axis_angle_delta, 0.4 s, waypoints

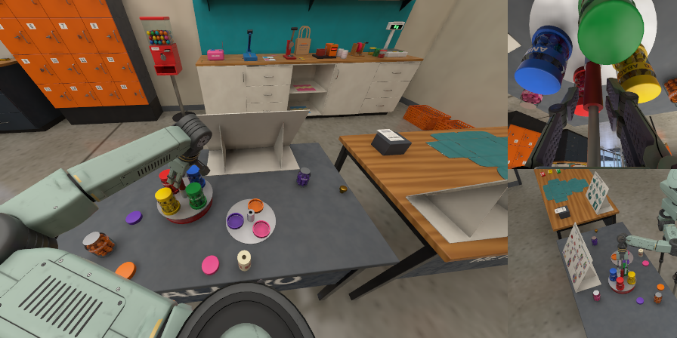R 699 218 915, 22 46 -86, -90 43 0, 38. Base. Camera 239 -9 1354, 73 -8 -68, -11 -99 0

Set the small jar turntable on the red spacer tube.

position: -0.7 -1.6 2.5; rotation: -0.02 0.03 1.00 0.5; gripper: 4.2
base: 0.0 0.0 0.0
